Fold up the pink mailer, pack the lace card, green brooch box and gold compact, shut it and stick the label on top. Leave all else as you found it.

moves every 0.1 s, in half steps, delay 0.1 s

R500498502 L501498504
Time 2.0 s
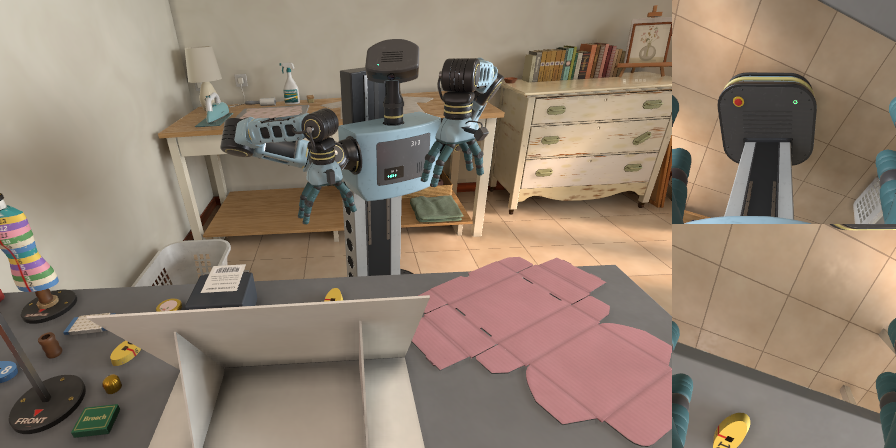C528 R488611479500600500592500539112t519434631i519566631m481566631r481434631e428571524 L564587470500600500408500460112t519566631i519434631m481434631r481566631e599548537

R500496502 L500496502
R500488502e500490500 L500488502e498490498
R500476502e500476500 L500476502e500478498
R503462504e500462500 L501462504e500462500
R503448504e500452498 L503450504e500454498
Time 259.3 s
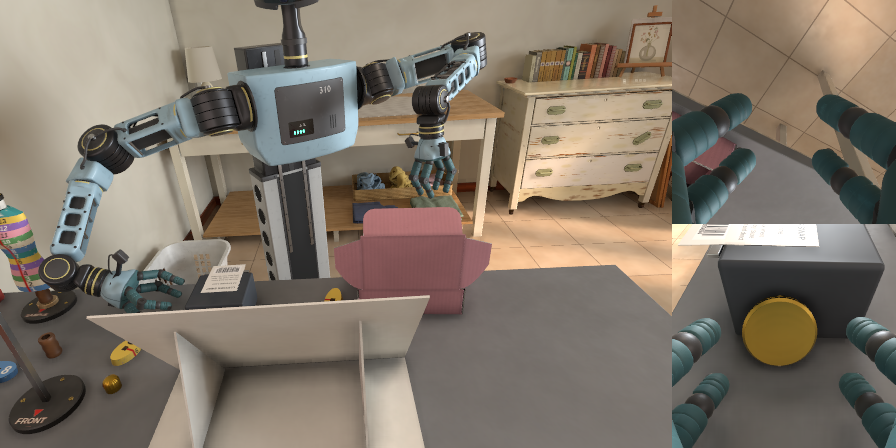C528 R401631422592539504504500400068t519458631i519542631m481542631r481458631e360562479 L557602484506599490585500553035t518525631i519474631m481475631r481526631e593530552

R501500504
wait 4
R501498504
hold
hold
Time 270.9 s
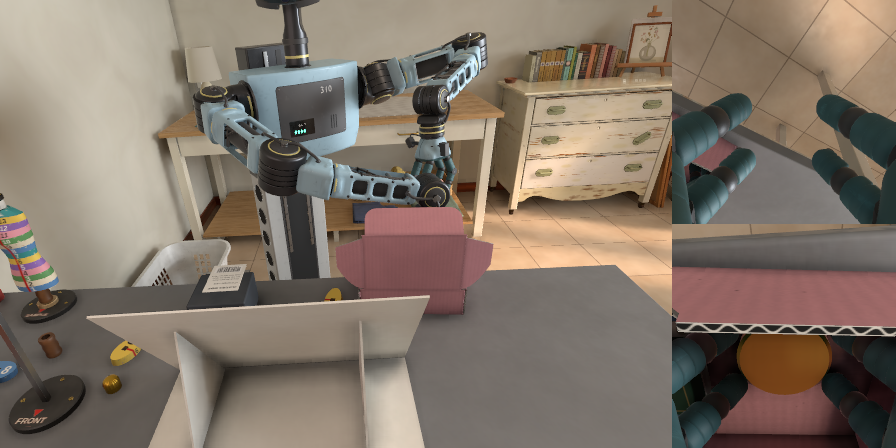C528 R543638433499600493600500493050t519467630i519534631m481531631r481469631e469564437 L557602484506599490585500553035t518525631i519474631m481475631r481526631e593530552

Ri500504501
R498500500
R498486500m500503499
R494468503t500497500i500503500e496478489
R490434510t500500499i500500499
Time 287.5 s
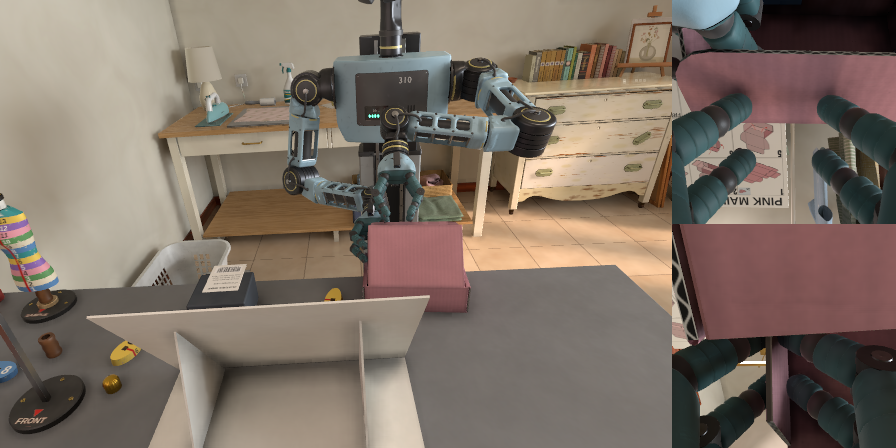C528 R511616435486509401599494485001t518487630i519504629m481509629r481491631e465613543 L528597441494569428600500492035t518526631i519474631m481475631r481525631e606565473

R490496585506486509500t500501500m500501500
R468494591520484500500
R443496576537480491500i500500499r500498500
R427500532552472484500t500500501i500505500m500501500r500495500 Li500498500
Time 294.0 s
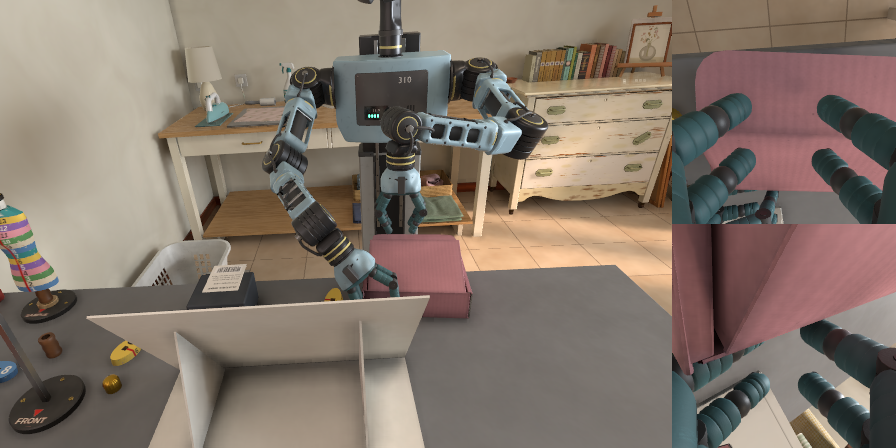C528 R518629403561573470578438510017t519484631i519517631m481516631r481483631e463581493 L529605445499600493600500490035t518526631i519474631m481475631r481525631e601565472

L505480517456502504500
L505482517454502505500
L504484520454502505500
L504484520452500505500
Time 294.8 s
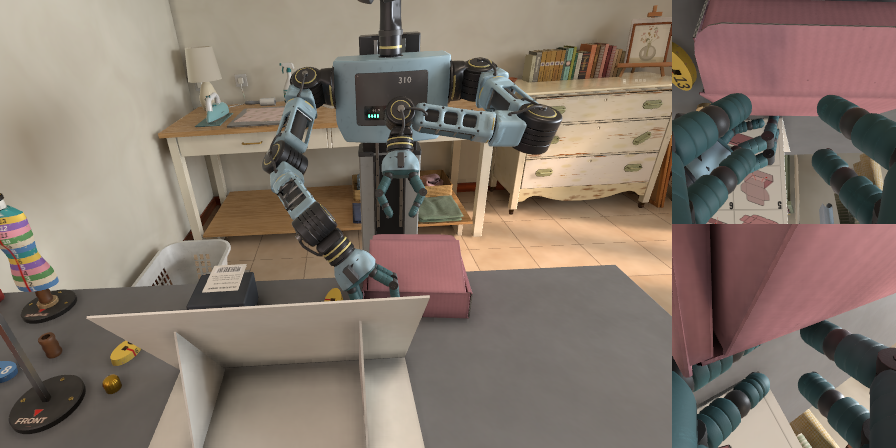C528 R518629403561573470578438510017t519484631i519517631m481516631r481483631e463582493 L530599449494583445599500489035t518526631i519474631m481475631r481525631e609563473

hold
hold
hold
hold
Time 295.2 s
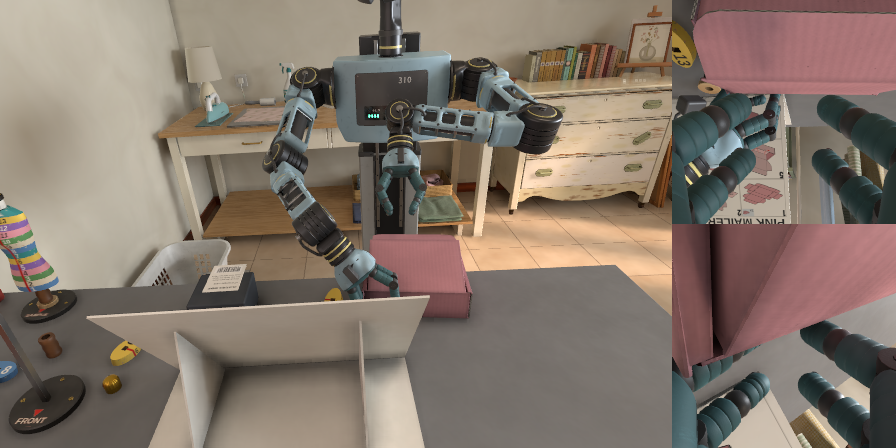C528 R518629403561573470578438510017t519484631i519517631m481516631r481483631e463582493 L531598450493576436599500488035t518526631i519474631m481475631r481525631e609563473

hold
L503512516480500502500
L506524529460500503500
L506534544444500506500
L507538548438500507500
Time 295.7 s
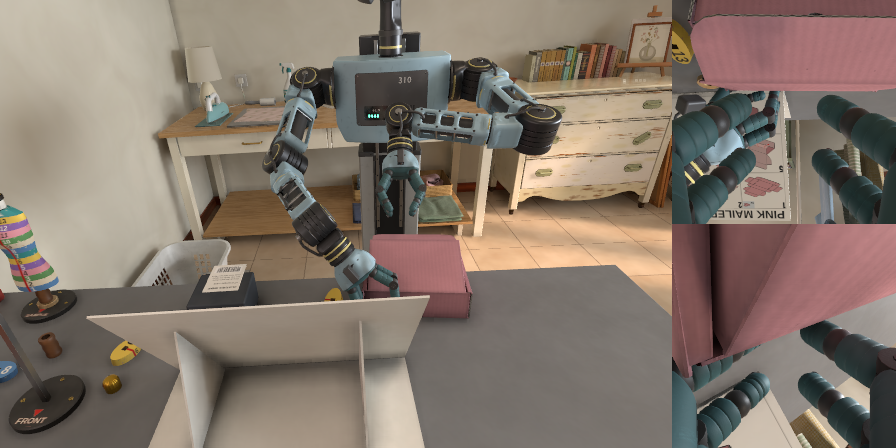C528 R518629403561573470578438510017t519484631i519517631m481516631r481483631e463582493 L531600452492568427599499489035t518526631i519474631m481475631r481525631e609565473

L507540550437500510500
L507540550435502510500
L505542546437502510500e468572526
L504546544439502509500e489602549
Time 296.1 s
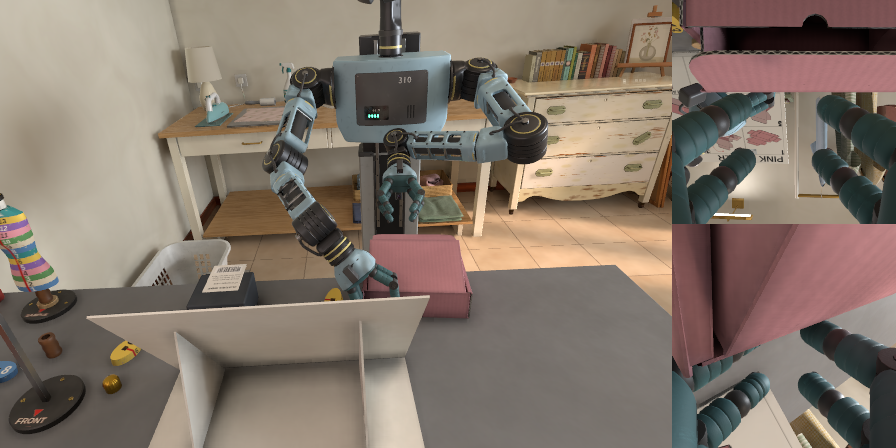C528 R518629403561573470578438510017t519484631i519517631m481516631r481483631e463582493 L532605458491542410599499489035t518526631i519474631m481475631r481525631e604570474

L504564534450502507500e506612564
L504582524464502505500e515602568
L503590506478500502500e520582565
L500586488e523566559
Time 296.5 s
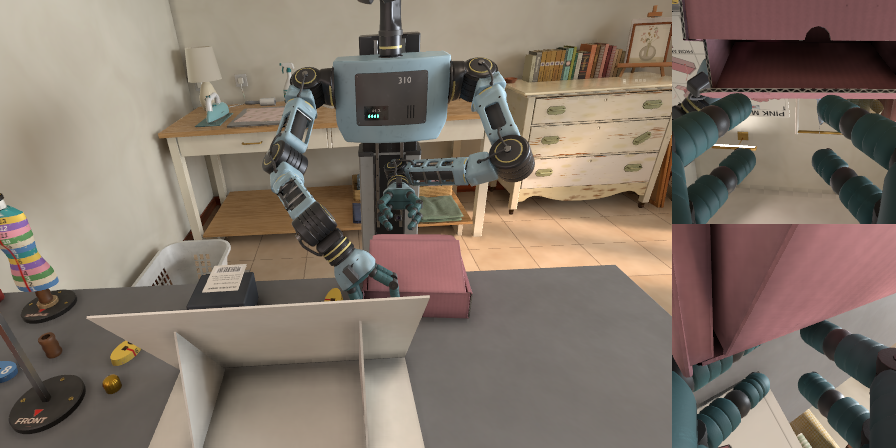C528 R518629403561573470578438510017t519484631i519517631m481516631r481483631e463582493 L532614463489515402599500489035t518526631i519474631m481475631r481525631e603586482

L498560470e525544546
L496534456e524526530
L497510454
L496492456
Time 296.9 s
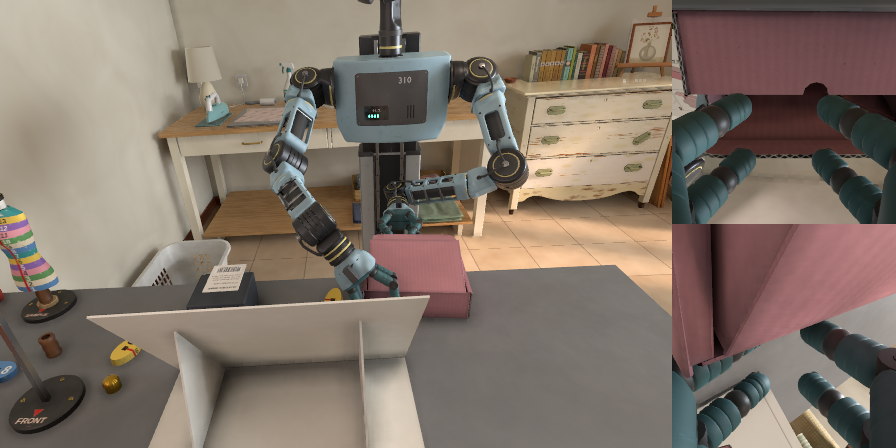C528 R518629403561573470578438510017t519484631i519517631m481516631r481483631e463582493 L532625460489509401599500489035t518526631i519474631m481475631r481525631e606595491

L498476466
L498464476
L499458482
L497454486
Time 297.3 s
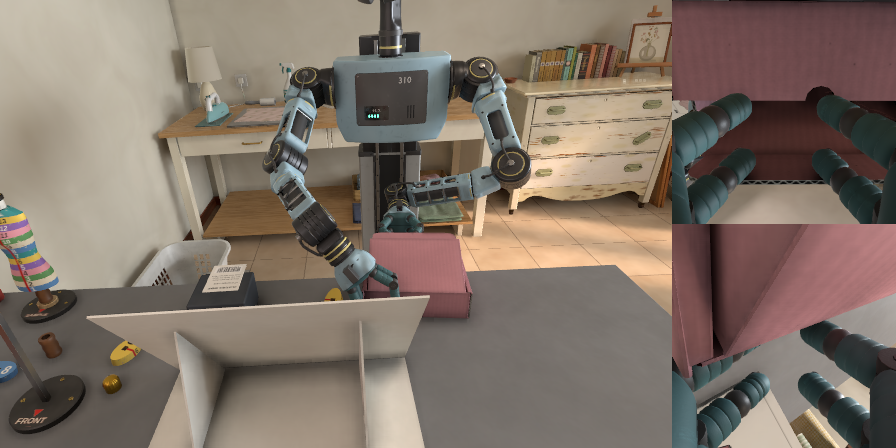C528 R518629403561573470578438510017t519484631i519517631m481516631r481483631e463582493 L532623454489510401599500489035t518526631i519474631m481475631r481525631e608594490

L497454484
L497456484
L499456482
L499458482
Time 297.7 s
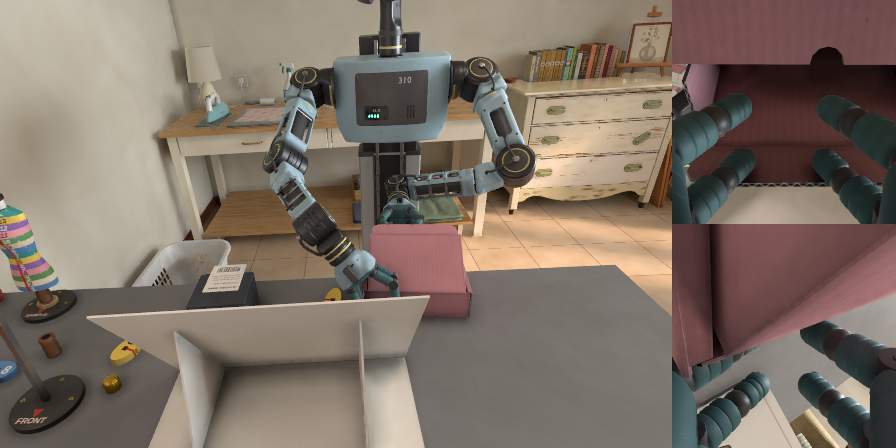C528 R518629403561573470578438510017t519484631i519517631m481516631r481483631e463582493 L531615451489510401599500489035t518526631i519474631m481475631r481525631e609591487

L500462490
L500466502
L504470522e500490492
L505468538e500498498
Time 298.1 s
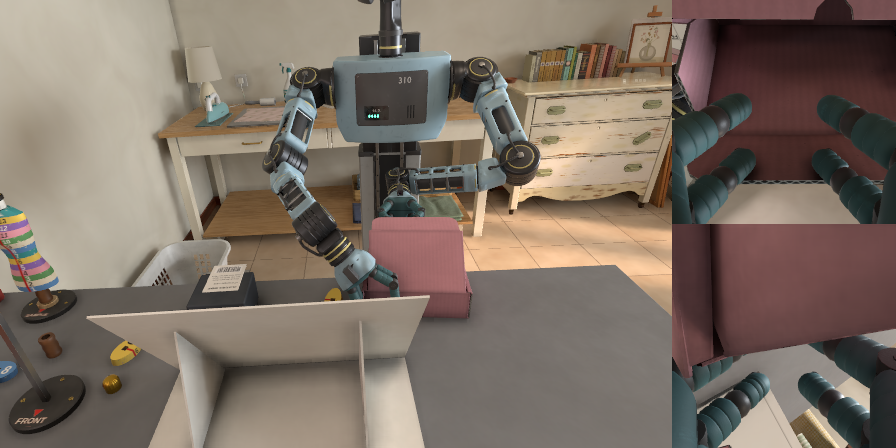C528 R518629403561573470578438510017t519484631i519517631m481516631r481483631e463582493 L531609449489510401599500489035t518526631i519474631m481475631r481525631e610589486

L504448544e503508507
L504422542e507518517
L504396534500500500500e507526525
L504384524e501530528
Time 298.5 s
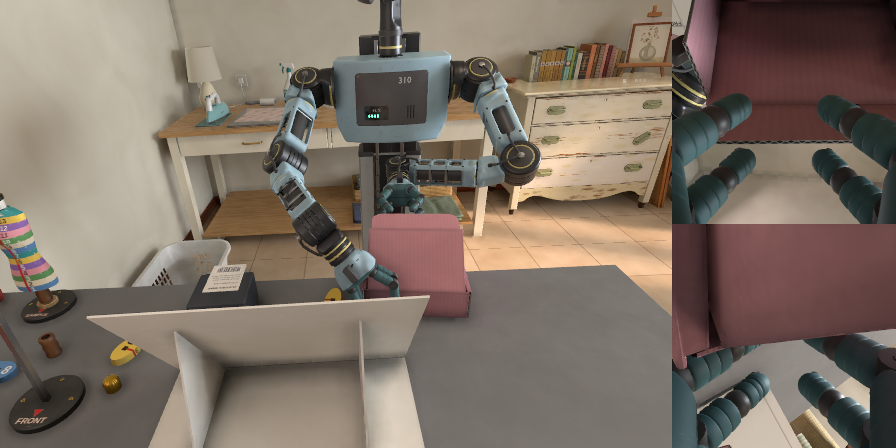C528 R518629403561573470578438510017t519484631i519517631m481516631r481483631e463582493 L531600455488510401599500488035t518526631i519474631m481475631r481525631e611591488

L503408516e498524523
Le497516515
L503476504
hold
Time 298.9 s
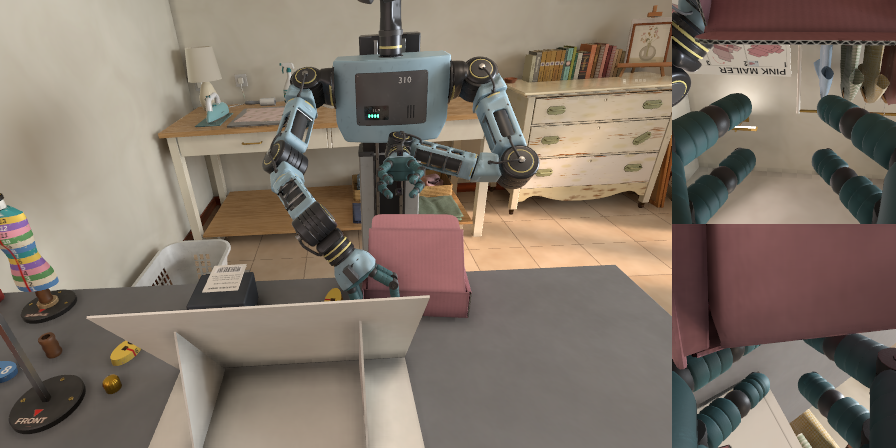C528 R518629403561573470578438510017t519484631i519517631m481516631r481483631e463581493 L532587458488511401599500488035t518526631i519474631m481475631r481525631e610594491

hold
hold
L497500486514500497500e500512512
L496502470530502496500e495514515
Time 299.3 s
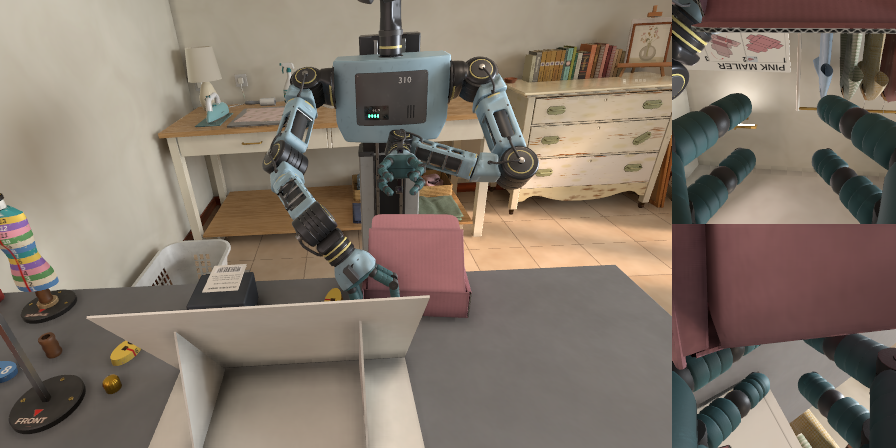C528 R518629403561573470578438510017t519484631i519517631m481516631r481483631e463582493 L532587458488511401599500488035t518526631i519474631m481475631r481525631e610594491

L494504458542502494500
L495506454548502493500
L495506454550502493500
L495506452550502493500
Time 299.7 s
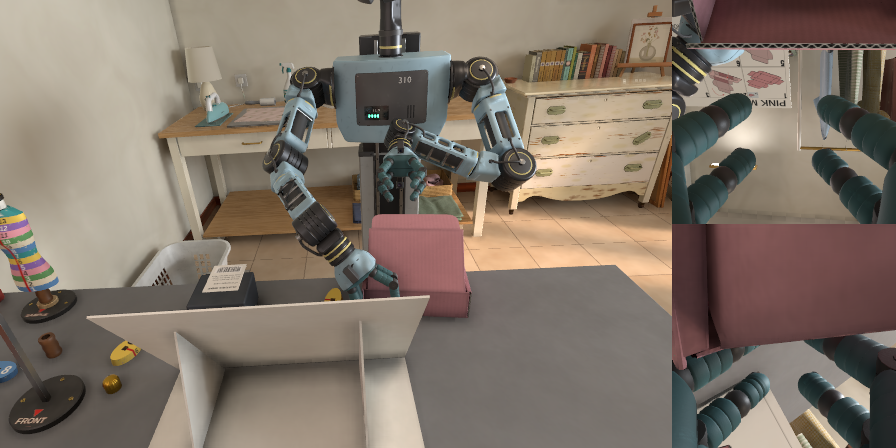C528 R518629403561573470578438510017t519484631i519517631m481516631r481483631e463582493 L531588450489536407599499488035t518526631i519474631m481475631r481525631e608596492

L495504454550502495500
L495506454550502495500
L496510458546502495500e471480475
L495516464538502495500e478480478
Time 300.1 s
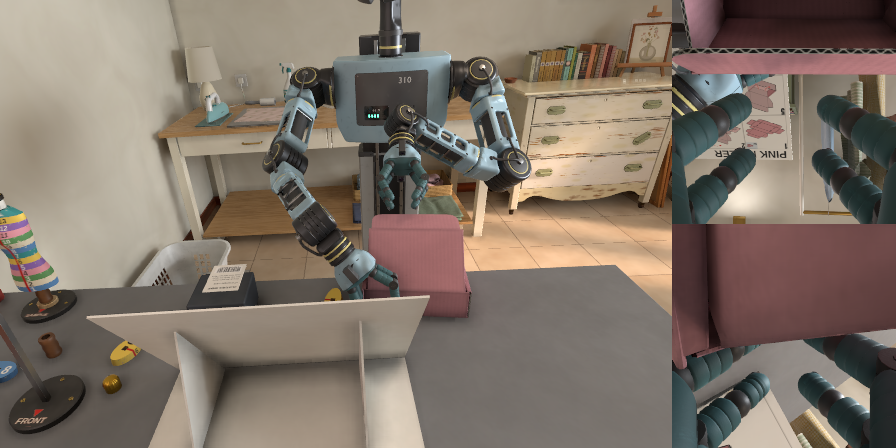C528 R518629403561573470578438510017t519484631i519517631m481516631r481483631e463582493 L530590442489560421599499486035t518526631i519474631m481475631r481525631e603594489

L497530474526500497500
L499538486514500497500
L501534496
L502520500502500500500
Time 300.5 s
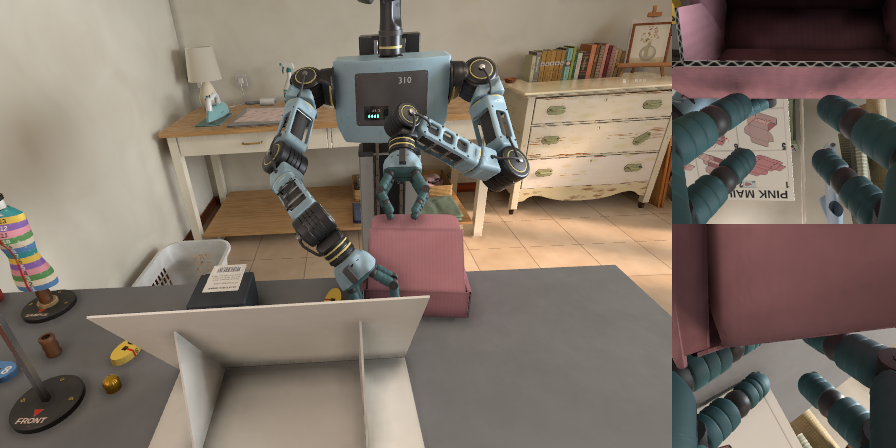C528 R518629403561573470578438510017t519484631i519517631m481516631r481483631e463582493 L530595439490569428599499486035t518526631i519474631m481475631r481525631e602593488

hold
hold
hold
hold
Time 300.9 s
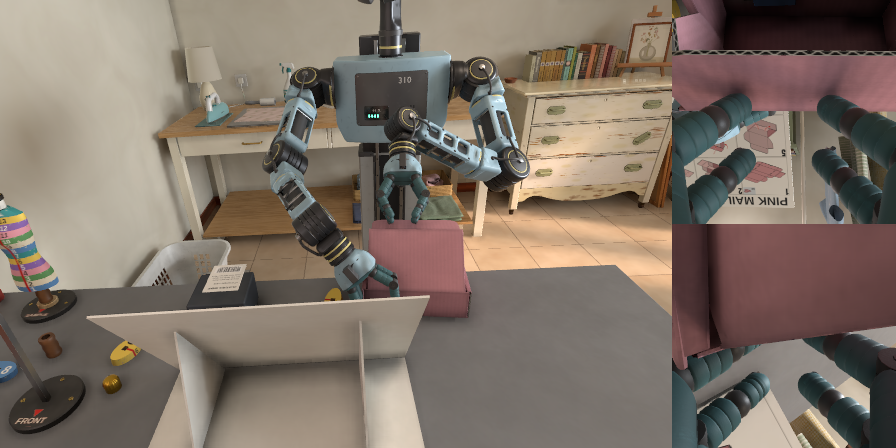C528 R518629403561573470578438510017t519484631i519517631m481516631r481483631e463582493 L530597439490569428599500486035t518526631i519474631m481475631r481525631e602593489

hold
R501498508500502500500 L500508502
R501498514500506500500 L500516500
R501498516 L500524500
L500526498
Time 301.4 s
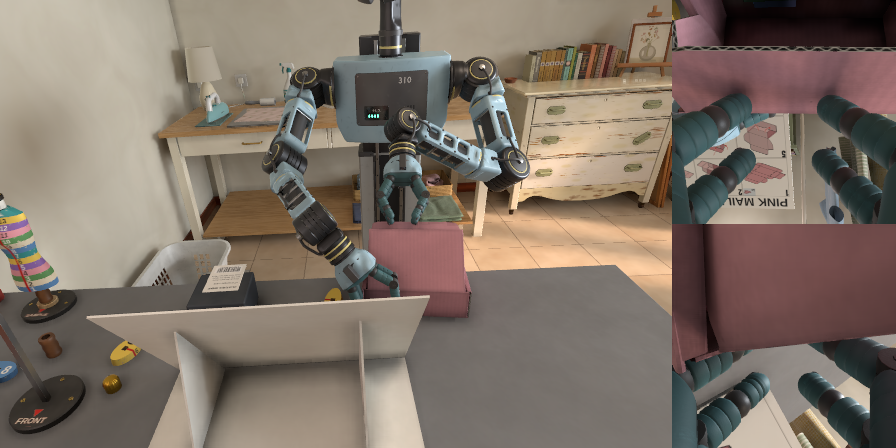C528 R518629404561573469578438509017t519484631i519517631m481516631r481483631e462582494 L530597439490569428599500486035t518526631i519474631m481475631r481525631e603594489

L500526498
R501500504 L501526496
L501528496
Rt500500501 L501528496
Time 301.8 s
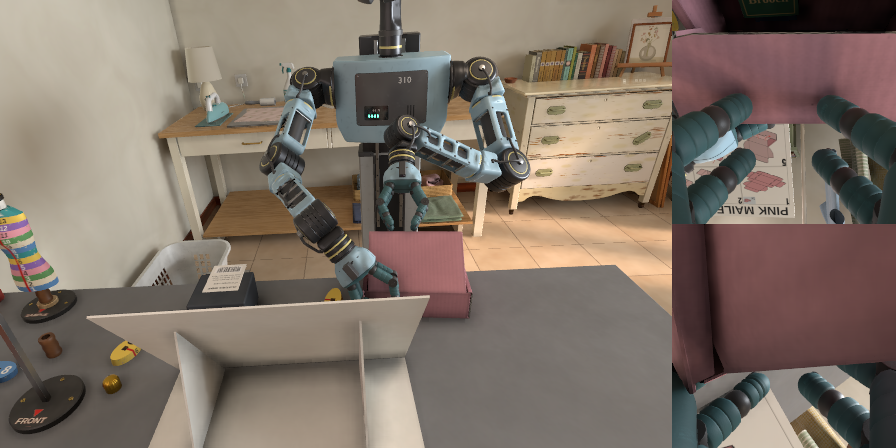C528 R518629405561573468578438508017t519483631i519517631m481516631r481483631e460583495 L530602439490569428599499486035t518526631i519475631m481475631r481525631e604595490

Ri500500499 L502530498t501500501
L502534498
L502548500498500500500
L500562502
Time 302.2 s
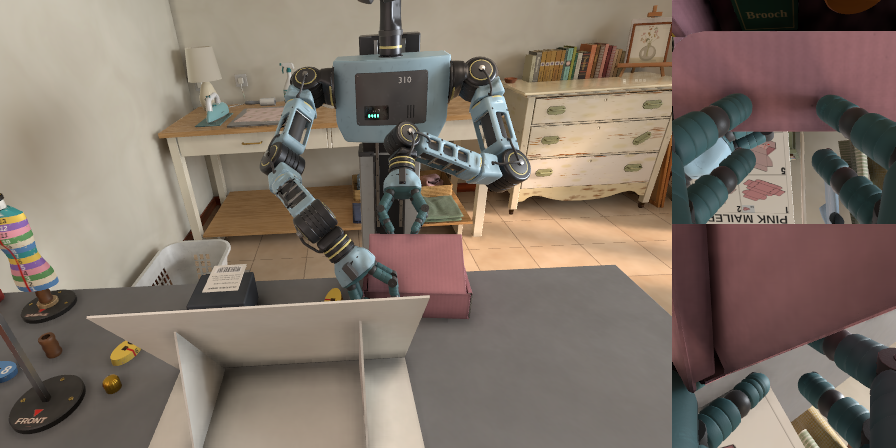C528 R518629404560573468578438507017t519483632i519516631m481516631r481483631e461583494 L530606439491569428599499486034t519525631i519475631m481475631r481525631e605596492

L500562500506500501500
R503500504t500500499 L502554500516500499500
R502498498500496500500 L502538502532500496500
R500496492498494500500 L503530506544500494500i500498501
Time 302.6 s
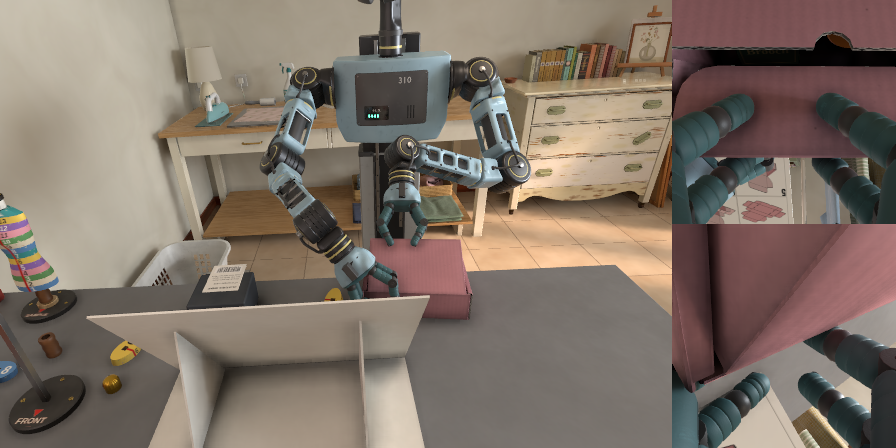C528 R518629404560573468578438507017t519483631i519517631m481516631r481483631e461583494 L530615439491573432599500486033t519525631i519476631m481475631r481525631e606598494

R484484489494496501500i500501501 L503524506553500492500t499500500
R466472492488502502500e469492506 L501520506559500491500
R447464500486504503500 L501516506561500491500
R439462509488502502500 L499514504561500491500
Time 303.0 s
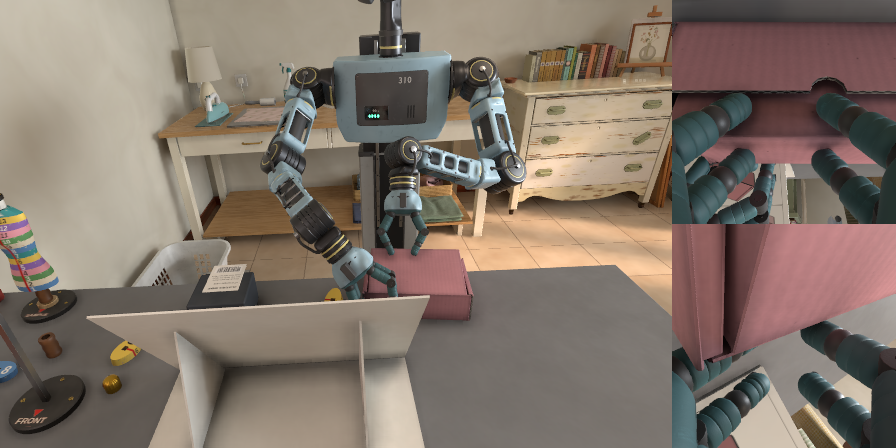C528 R516627403561573468579439510018t519483631i519517631m481516631r481483631e460582494 L531620440493587451599500486035t519525632i519474631m481474631r481525631e602597492

R435462514490500502500i500499500 L498512502561500491500
R436464516492500501500 L498512500559500491500
R436466516492500501500 L500510498555500492500i500501500e451460466
R438468516492500501500 L500508498550500493500m500499500e461456465
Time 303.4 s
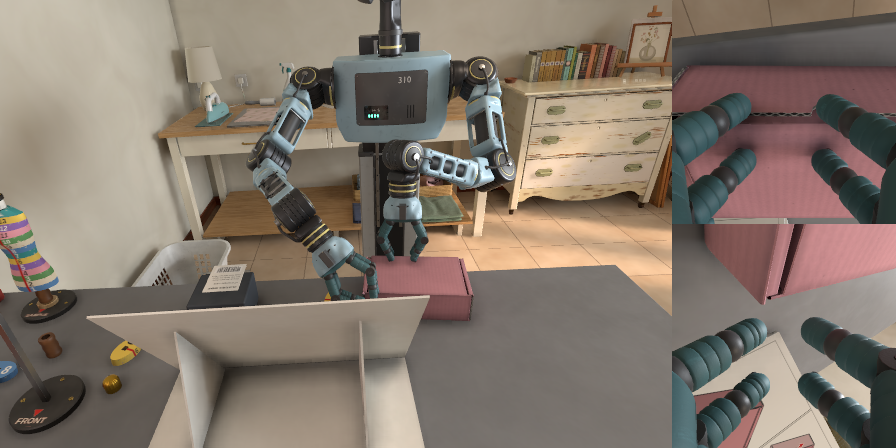C528 R504621404559571462579441513018t519483631i519517631m481516631r481483631e448582499 L530622441499599487599499486035t518525632i519474631m481475631r481525631e591592487

R456474512 L500502500536500495500e474464472
R475484509
L502500502
hold
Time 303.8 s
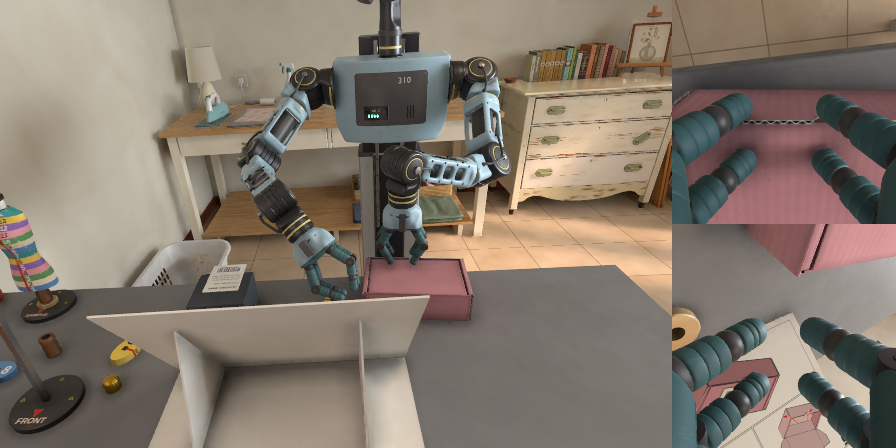C528 R497617405559570460580441515017t519483631i519517631m481516631r481483631e444581501 L530623441501600506599500486034t518525632i519475631m481475631r481525631e588587483

hold
Lm500499501
hold
Lr500501500
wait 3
R502498502
hold
Lm500498500
R502500502
hold
hold
R496490521488490521500t500497500i500503500m500503500r500497500 L500462492498498500500t500487499i500513499m500511500r500489500e504470479
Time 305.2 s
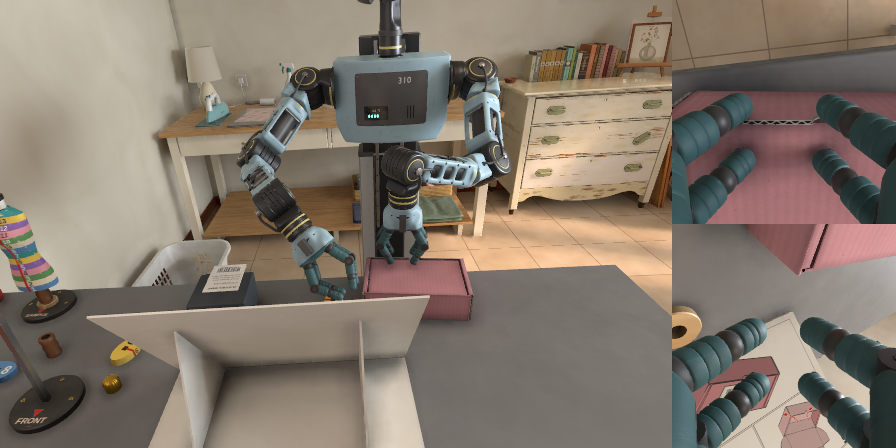C528 R497617405559570460580441515017t519483631i519517631m481516631r481483631e444581501 L530623441501600507599500486034t518525632i519475631m481474631r481526631e588587483

R492480542476480543500 L503428481498492500500e511440459
R487474559467474561500 L513420471498474498500t500488500i500512500m500512500r500488500e520430454
R486472568462470570500 L525440469498454498500i500505500m500505500r500495500e528440462
R486472568463470572500 L536468465498436498500i500503500m500505500r500495500e537448471
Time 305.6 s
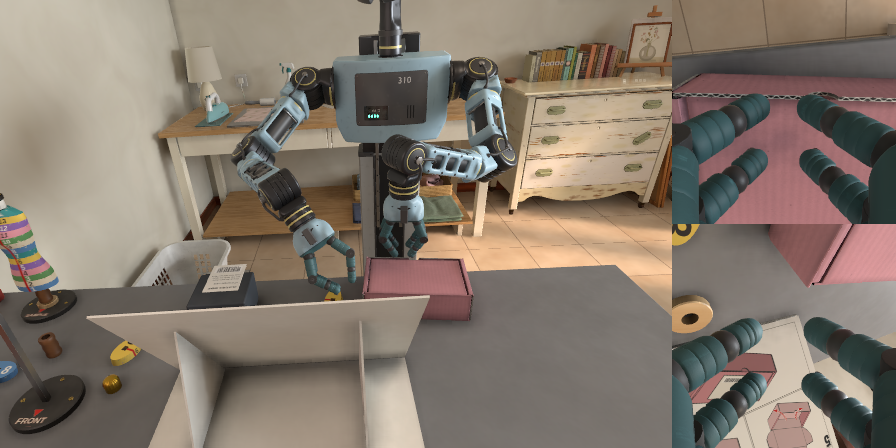C528 R496615410549575457587458526022t519480631i519519631m481519631r481481631e439580505 L530615439501600506600499490012t518514631i519486631m481484631r481516631e590581479

R486474568463468572500 L541484460498426498500t500496498i500506498m500506498r500494498e542452476
R486474568463468572500 L545492457496420499500t500500499i500501500m500503500r500498500e539460480
R484474568461468572500 L545494457496418499500t500501500m500501500e530474488
R482474568461470572500 L543494457496418499500
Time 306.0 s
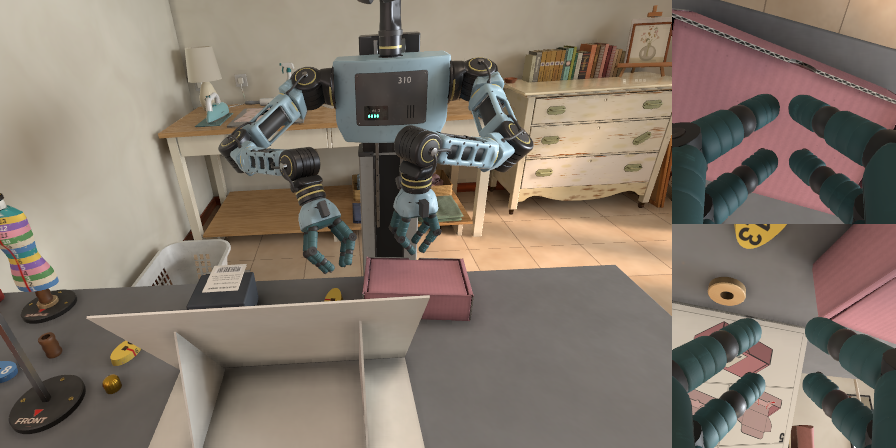C528 R492611420526580446589502546023t519480631i519520631m481519631r481480631e431576510 L536611432500600505596498528003t518510630i519490630m481489630r481511630e596573475

R478476567461470572500 L543496457496418499500
R463482566462472568500 L543496457496418499500
R447490563463474564500 L543498459496418499500
R422498561466476555500 L543496459496418499500
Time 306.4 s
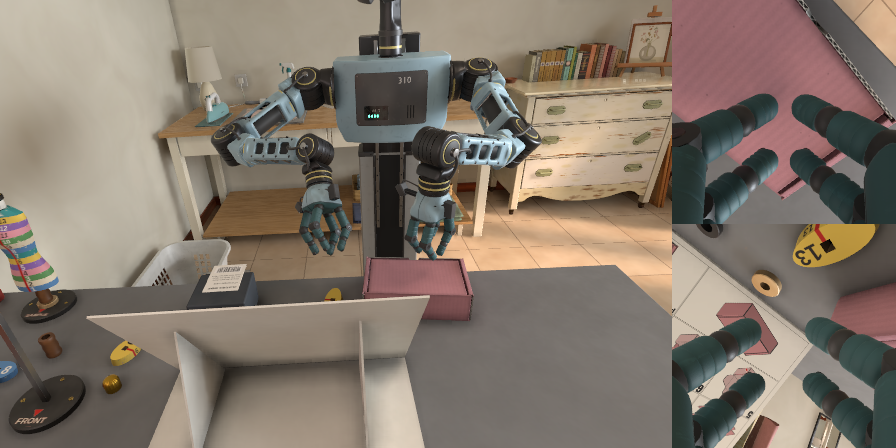C528 R488607430506572431571545554023t519480631i519520631m481519631r481480631e425573516 L543611425500600503574498567007t518512631i519489631m481489631r481512631e599571474

R403506559467476551500 L543496459496420499500
R384512556468478545500 L543496457495420497500
R374518554467480543500 L541496460495422497500
R366520556467480541500 L531498472496444499500
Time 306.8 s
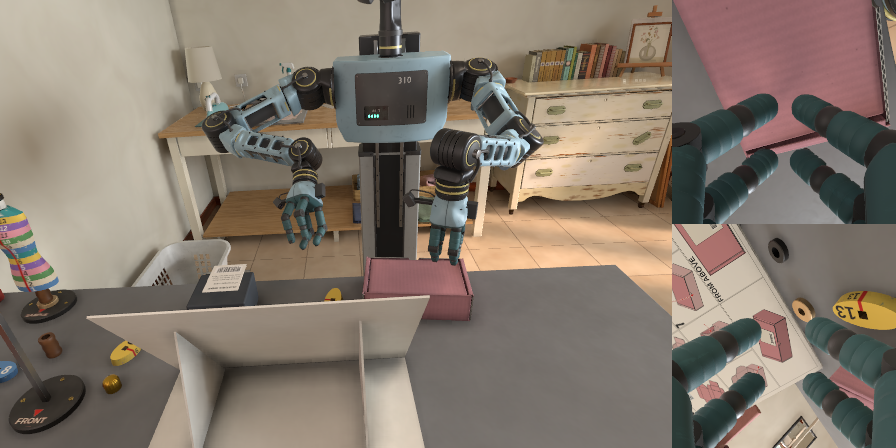C528 R473607439497558418546573550023t519480631i519520631m481519631r481480631e415566531 L550610418499600501537499593007t518512631i519489631m481489631r481512631e600571474

R364520556467480541500 L517498485498468498500
R364522556469480540500
R366524554469480540500
R374530544469480538500 L502500502
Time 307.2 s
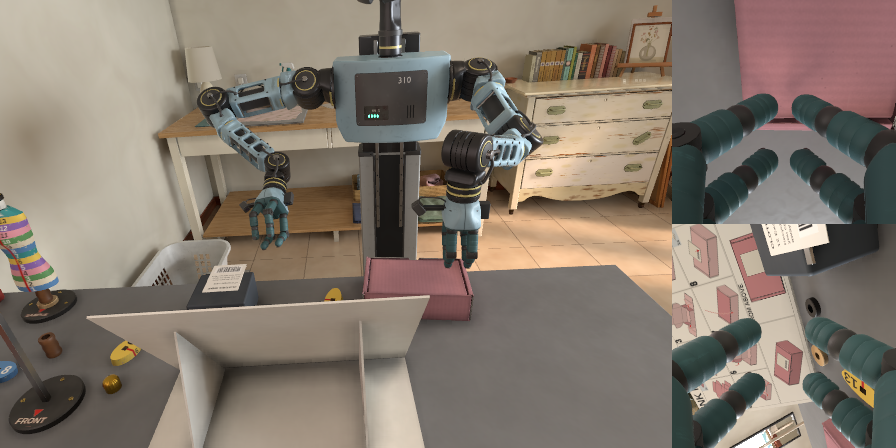C528 R451610447495540409524589538023t519480631i519520631m481519631r481480631e410553549 L553610414500600500513500599007t518512631i519489631m481489631r481512631e599570474

R391538528467482533500
R425556500466488525500
R458568473464492515500
R486558470473496507500
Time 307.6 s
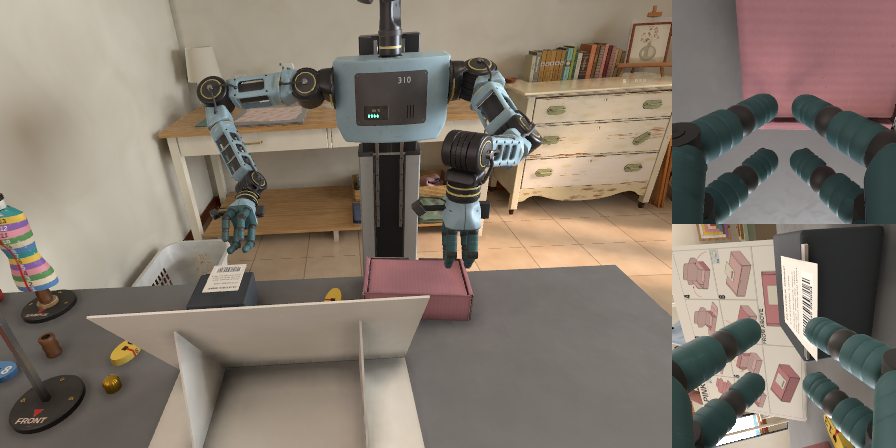C528 R432616451498523403504597523023t519480631i519520631m481519631r481480631e410549553 L553610414501600500513500599007t518512631i519489631m481489631r481512631e599570474

hold
hold
hold
hold
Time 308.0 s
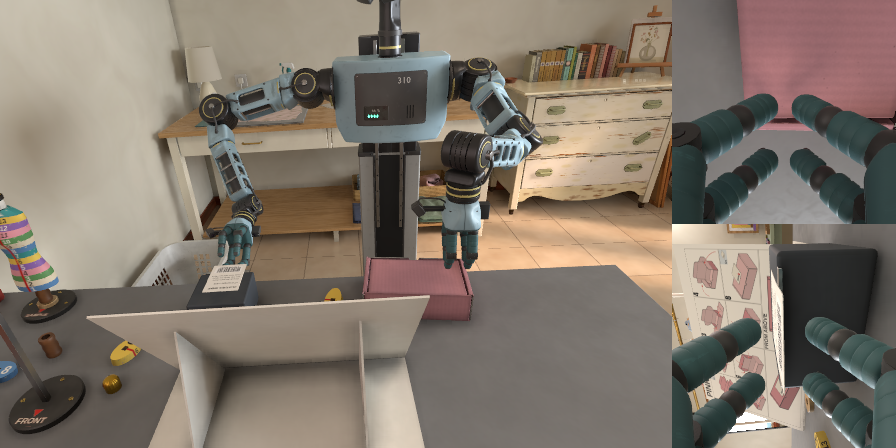C528 R430623447499511401501599511023t519480631i519520631m481519631r481480631e411559548 L553610414501600500513500599007t518512631i519489631m481489631r481512631e600571474

hold
R501500473498498500500t500504500i500494500m500495500r500505500
R499502451498496502500
R500502447t500504500i500494500r500505500
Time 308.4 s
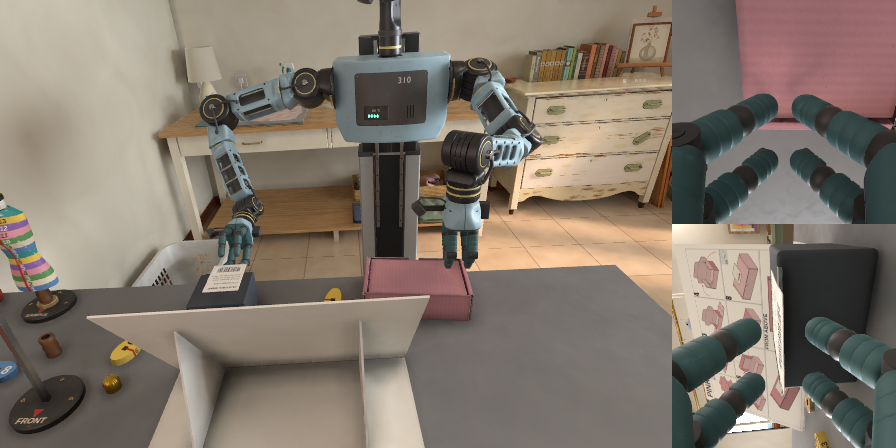C528 R430623446499511401501599511022t519481631i519519631m481519631r481481631e411560548 L553610414501600500513500599007t518512631i519489631m481489631r481512631e599571474

R501502461t500504500i500494500m500495500r500505500
R502498479t500504500i500494500m500495500r500505500
R502498491500500500500t500504500i500494500m500495500r500505500
Rt500504500i500494500m500495500r500505500
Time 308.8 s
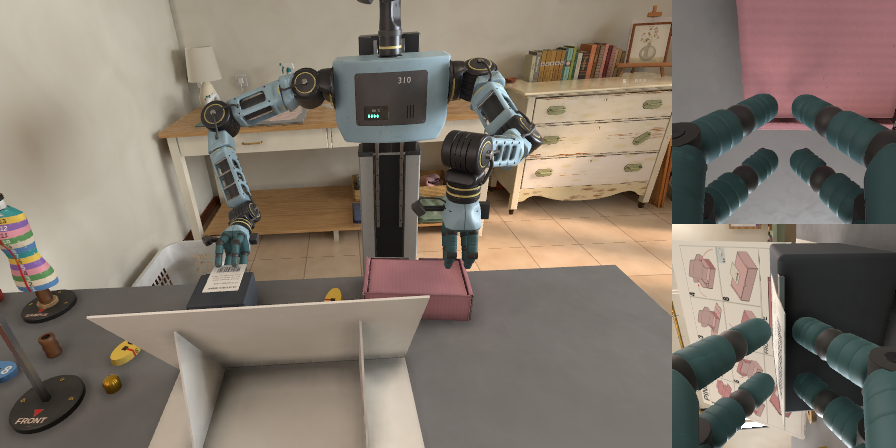C528 R430624439501510401499599510009t519486631i519512631m481513631r481487631e412563545 L553610414501600500513500599007t518512631i519489631m481489631r481512631e599571474

Rt500504500i500494500m500495500r500505500
Rt500504500m500495500r500505500
R501496504t500504500m500495500r500505500
R501486518t500501500i500497499m500499500r500502499
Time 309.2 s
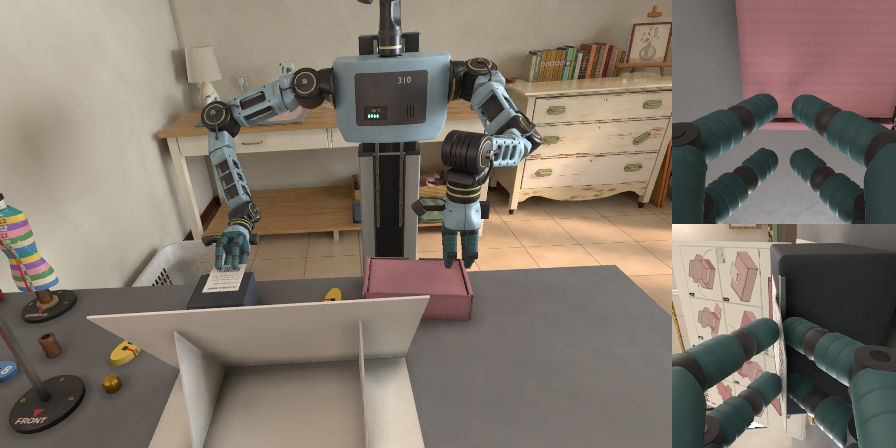C528 R430624439501510401500599510000t519490631i519506632m481507631r481492632e412564544 L553610414501600500513500599007t518512631i519489631m481489631r481512631e599571474

R502470534t500503498i500491496m500495497r500507496
R502448544502500500500t500506497i500487493m500490494r500511494
R505424550506500501500t500507496i500485492m500487493r500513493
R514408534510500500500i500488494m500488494r500512495
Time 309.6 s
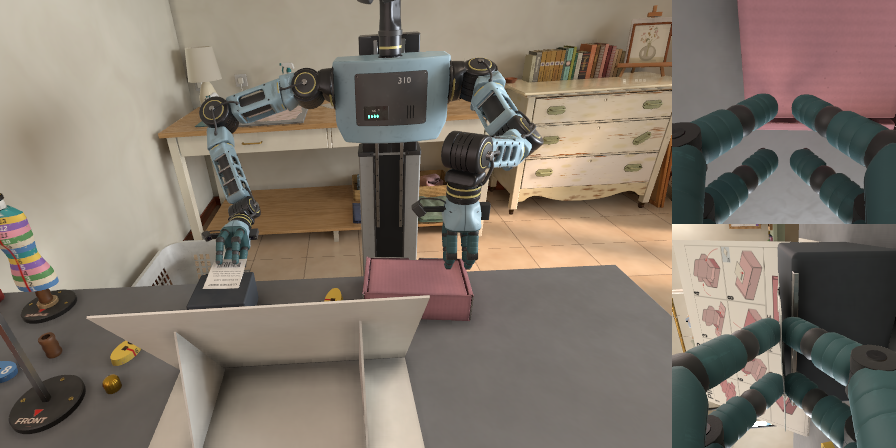C528 R430619443501511401500599511000t519492630i519504631m481506631r481494631e410556549 L553610414501600500513500599007t518512631i519489631m481489631r481512631e600571474

R536406518514500501500r500511495
R571426497518500501500
R607452482520498500500
R631472471518498499500
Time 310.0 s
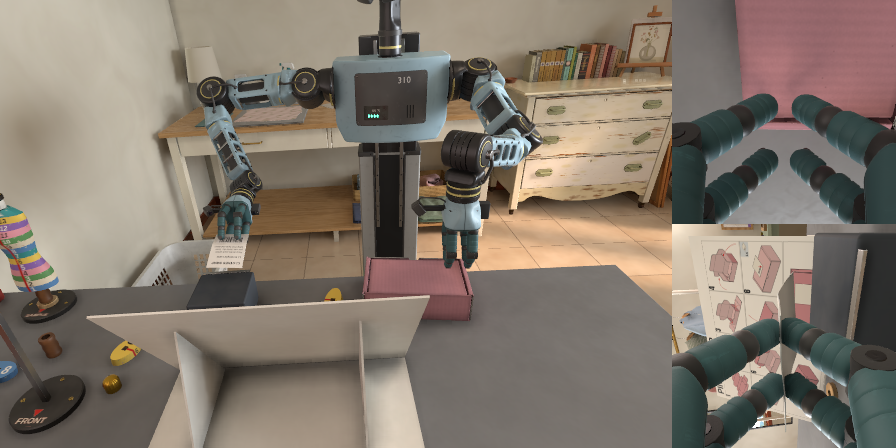C528 R434607446500518402499598518000t519492630i519504631m481506630r481494631e410547553 L553610414501600500513500599007t518512631i519489631m481489631r481512631e599570474

R642484465518498499500
R646490465520498498500e513578426
R646492465520498500500e522580408
R648492466521498502500e535584394
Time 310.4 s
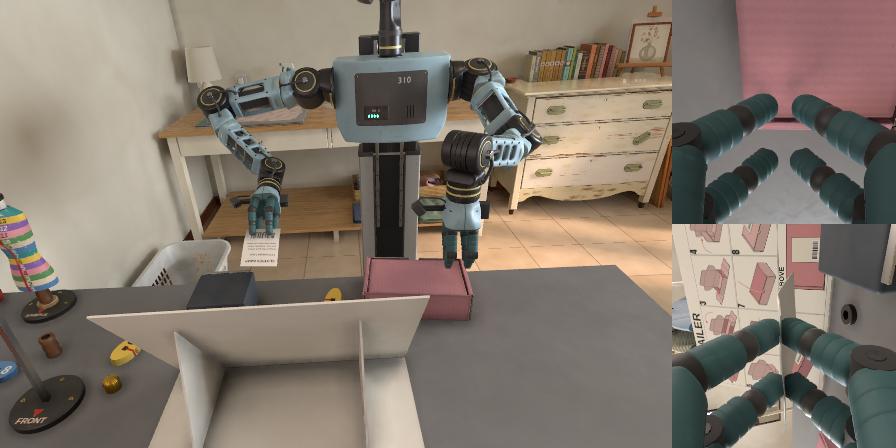C528 R455604441500528404500596528000t519492630i519504631m481506630r481494631e410556546 L553610414501600500513500599007t518512631i519489631m481489631r481512631e599570474

R649494468521500502500
R650496474516502501500
R649500480512504500500
R651504490504506501500
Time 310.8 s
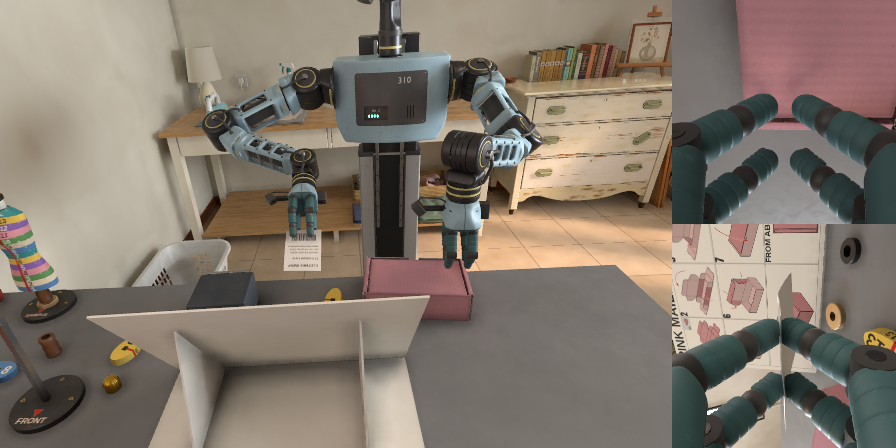C528 R478603435499538408500592538000t519492630i519504631m481506630r481494631e417569529 L553610414501600500513500599007t518512631i519489631m481489631r481512631e599571474

R650508498498508500500
R650510509494512501500
R649514513490514500500
R647518513490514500500
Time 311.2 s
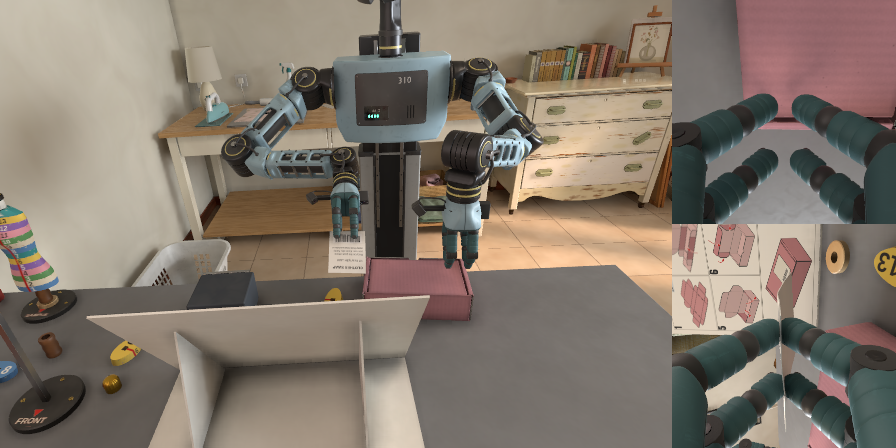C528 R502605434495539408501592539000t519492630i519504631m481506630r481494631e434583513 L553610414501600500513500599007t518512631i519489631m481489631r481512631e599571474

R642522510490510500500
R635528503494506501500
R622530498
R585524496
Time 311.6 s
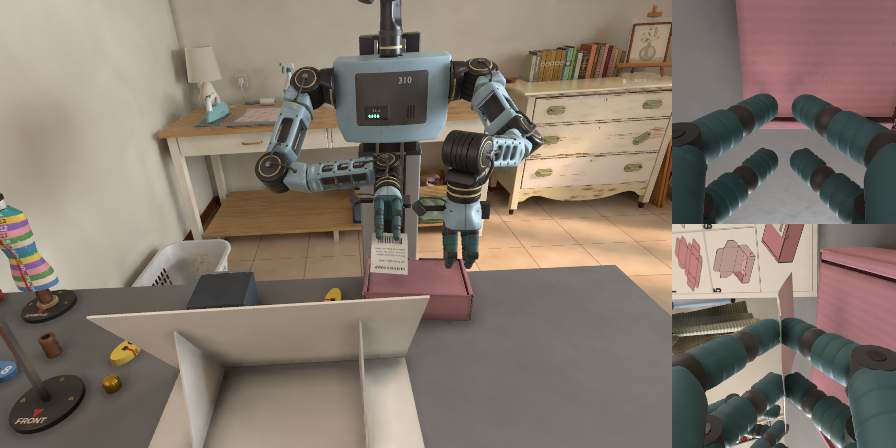C528 R524608435488535407504594534000t519492630i519504631m481506630r481494631e456593504 L554610414501600500513500599007t518512631i519489631m481489631r481512631e599571474

R547514499
R516504501500500498500
Ri500490495
R500500502
